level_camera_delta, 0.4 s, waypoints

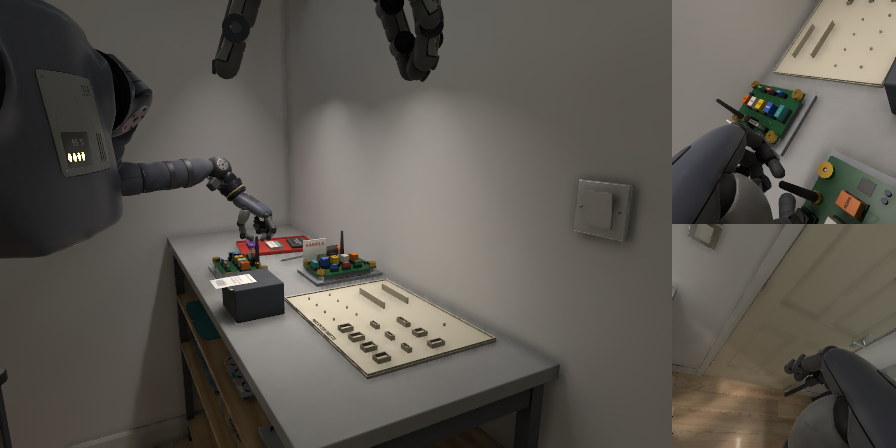R -9 -39 304, 0 100 0, 100 0 6, 96, tips 15 -12 123, 21 106 124, 4 106 125, -13 107 122, -28 104 102. L -216 316 1210, -1 100 0, -100 -1 6, 7, tips 18 -31 107, 18 -63 108, 6 -43 74, -10 -40 66, -21 -39 59. Base. Camera 414, 0 21 98, 100 0 0

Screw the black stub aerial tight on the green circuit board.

R500500500 L498500499501407500501t500500500i500499500m500500500r500500499l500500500 B500500500
